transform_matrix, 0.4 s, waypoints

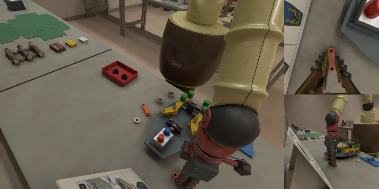R 669 296 24, 0 0 -100, -95 -31 0, 17. Base. Camera 888 255 504, -60 -39 -70, -61 79 8
matrix: 0.305 -0.952 0.004 0.669 -0.952 -0.305 0.004 0.296 -0.003 -0.005 -1.000 0.024; gripper: 0.017
base: 0.000 0.000 0.000

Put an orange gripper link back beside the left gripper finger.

matrix: 0.314 -0.949 -0.001 0.607 -0.949 -0.314 0.007 0.264 -0.007 -0.001 -1.000 0.095; gripper: 0.008
